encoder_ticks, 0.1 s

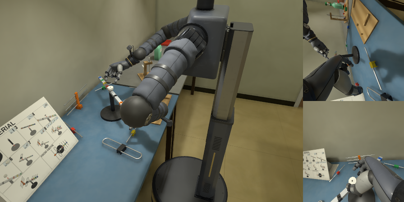R joints 61 36 -92 111 7 -40 131, 512 47 229, 6 78 -62, 100 -9 0, 29, tips 15 17 124, 15 77 125, 6 44 75, -10 40 66, -22 39 60. L joints 41 68 -117 132 -49 -57 45, 319 218 105, 67 28 -68, -38 93 1, 47, tips 16 -4 125, 15 -89 125, 6 -44 74, -9 -40 66, -21 -39 60. Torso joints 831. Camera -51 993 792, 27 -79 -55, -95 -32 0
2744,2454,998,3311,2132,1592,3542,29,15,17,124,15,77,125,6,44,75,-10,40,66,-22,39,60,2519,2820,715,3550,1489,1401,2558,47,16,-4,125,15,-89,125,6,-44,74,-9,-40,66,-21,-39,60,831

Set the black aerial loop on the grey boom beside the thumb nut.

2745,2462,997,3321,2127,1583,3536,29,15,16,124,15,77,125,6,44,75,-10,40,66,-21,39,59,2518,2830,712,3542,1468,1422,2572,47,16,-5,125,15,-89,125,6,-44,74,-9,-40,66,-21,-39,60,831
